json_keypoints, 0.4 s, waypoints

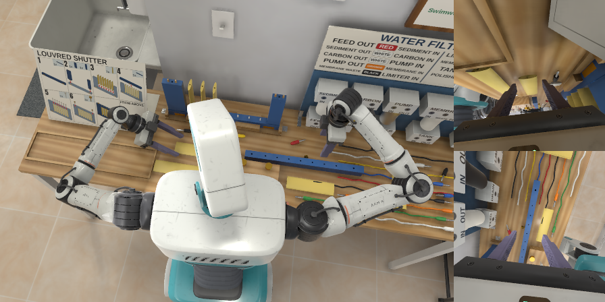R 360 -330 987, 0 0 -100, -100 4 0, 70. L 406 196 810, -7 -74 -67, 99 -10 0, 70. Base. Camera -210 -33 2106, 42 2 -91, 7 -100 0
{"right": {"points": [360.4, -330.1, 1106.9, 404.8, -331.8, 986.7, 315.2, -328.3, 987.0]}, "left": {"points": [414.9, 284.7, 890.3, 450.6, 191.2, 810.3, 361.3, 200.2, 810.3]}, "base": [0.0, 0.0, 0.000]}

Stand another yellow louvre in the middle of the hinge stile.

{"right": {"points": [360.4, -330.2, 1106.8, 404.8, -331.8, 986.7, 315.2, -328.4, 987.0]}, "left": {"points": [414.6, 284.7, 877.2, 434.5, 193.0, 797.1, 377.1, 198.7, 797.1]}}
